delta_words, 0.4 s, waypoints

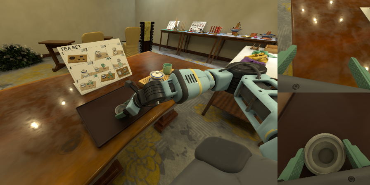R -82 369 334, -67 71 23, 33 0 94, 75. L -509 228 54, -32 60 73, 93 4 37, 105. Base. Head -33 38. Camera 1164, 0 61 79, 100 0 0

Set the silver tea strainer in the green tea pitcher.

R right 7 up 33 away 8 cw 1 close 19 B500500500
